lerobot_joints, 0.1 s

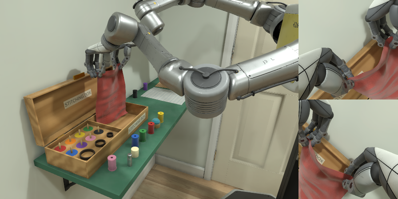R joints 103 37 -100 77 -116 56 -100, 770 -38 247, 17 -1 -99, 98 -6 17, 0, tips 18 48 132, 25 60 135, 6 59 134, -11 57 131. L joints 61 34 -41 87 47 -67 25, 809 100 251, 15 -8 -99, -87 46 -17, 0, tips 18 -48 132, 24 -63 135, 6 -59 135, -11 -58 131. Torso joints 741. Base. Camera 490 875 498, 14 -91 -39, -99 -17 3
{"right_j1.pos": 103.2, "right_j2.pos": 36.9, "right_j3.pos": -99.6, "right_j4.pos": 77.0, "right_j5.pos": -115.6, "right_j6.pos": 55.7, "right_j7.pos": -99.8, "right_grip.pos": 0, "right_thumb_x.pos": 18.3, "right_thumb_y.pos": 47.9, "right_thumb_z.pos": 132.0, "right_index_x.pos": 24.7, "right_index_y.pos": 60.2, "right_index_z.pos": 134.6, "right_middle_x.pos": 6.0, "right_middle_y.pos": 59.3, "right_middle_z.pos": 134.1, "right_ring_x.pos": -11.3, "right_ring_y.pos": 56.8, "right_ring_z.pos": 131.2, "left_j1.pos": 61.4, "left_j2.pos": 33.8, "left_j3.pos": -41.0, "left_j4.pos": 87.1, "left_j5.pos": 47.0, "left_j6.pos": -67.4, "left_j7.pos": 25.3, "left_grip.pos": 0, "left_thumb_x.pos": 18.4, "left_thumb_y.pos": -48.4, "left_thumb_z.pos": 132.1, "left_index_x.pos": 24.1, "left_index_y.pos": -63.1, "left_index_z.pos": 135.0, "left_middle_x.pos": 5.8, "left_middle_y.pos": -59.4, "left_middle_z.pos": 134.6, "left_ring_x.pos": -11.0, "left_ring_y.pos": -57.5, "left_ring_z.pos": 131.2, "t1.pos": 741.4, "forward.pos": 0.0, "left.pos": 0.0, "turn_left.pos": 0.0}

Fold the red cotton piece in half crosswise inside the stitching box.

{"right_j1.pos": 103.8, "right_j2.pos": 37.3, "right_j3.pos": -99.1, "right_j4.pos": 75.9, "right_j5.pos": -114.2, "right_j6.pos": 55.8, "right_j7.pos": -101.8, "right_grip.pos": 0, "right_thumb_x.pos": 18.3, "right_thumb_y.pos": 57.9, "right_thumb_z.pos": 128.0, "right_index_x.pos": 23.4, "right_index_y.pos": 52.5, "right_index_z.pos": 131.7, "right_middle_x.pos": 6.0, "right_middle_y.pos": 57.7, "right_middle_z.pos": 133.3, "right_ring_x.pos": -11.4, "right_ring_y.pos": 57.2, "right_ring_z.pos": 131.2, "left_j1.pos": 62.7, "left_j2.pos": 33.7, "left_j3.pos": -40.7, "left_j4.pos": 86.1, "left_j5.pos": 47.7, "left_j6.pos": -67.9, "left_j7.pos": 24.9, "left_grip.pos": 0, "left_thumb_x.pos": 18.4, "left_thumb_y.pos": -58.8, "left_thumb_z.pos": 128.3, "left_index_x.pos": 23.2, "left_index_y.pos": -56.0, "left_index_z.pos": 131.7, "left_middle_x.pos": 5.7, "left_middle_y.pos": -55.8, "left_middle_z.pos": 132.9, "left_ring_x.pos": -11.0, "left_ring_y.pos": -57.5, "left_ring_z.pos": 131.2, "t1.pos": 741.3, "forward.pos": 0.0, "left.pos": 0.0, "turn_left.pos": 0.0}
